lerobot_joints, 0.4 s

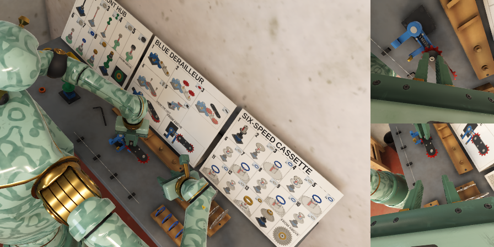R joints 21 71 -40 116 -94 57 -72, 367 -236 170, 15 69 -71, 98 -21 1, 38. L joints 60 7 -84 81 90 -104 -31, 406 -18 75, 1 1 -100, 68 -74 0, 15. Torso joints 456. Base. Camera -140 -610 1314, 49 34 -80, 71 -69 14
{"right_j1.pos": 20.9, "right_j2.pos": 70.9, "right_j3.pos": -40.1, "right_j4.pos": 115.8, "right_j5.pos": -94.2, "right_j6.pos": 57.2, "right_j7.pos": -72.4, "right_grip.pos": 35, "left_j1.pos": 59.7, "left_j2.pos": 6.7, "left_j3.pos": -84.4, "left_j4.pos": 80.9, "left_j5.pos": 89.9, "left_j6.pos": -104.4, "left_j7.pos": -30.9, "left_grip.pos": 14, "t1.pos": 455.5, "forward.pos": 0.0, "left.pos": 0.0, "turn_left.pos": 0.0}

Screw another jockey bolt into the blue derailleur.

{"right_j1.pos": 20.9, "right_j2.pos": 70.9, "right_j3.pos": -40.1, "right_j4.pos": 115.8, "right_j5.pos": -94.2, "right_j6.pos": 57.2, "right_j7.pos": -72.3, "right_grip.pos": 35, "left_j1.pos": 59.9, "left_j2.pos": 6.6, "left_j3.pos": -84.7, "left_j4.pos": 80.7, "left_j5.pos": 90.3, "left_j6.pos": -104.4, "left_j7.pos": 25.3, "left_grip.pos": 14, "t1.pos": 455.5, "forward.pos": 0.0, "left.pos": -0.1, "turn_left.pos": 0.0}
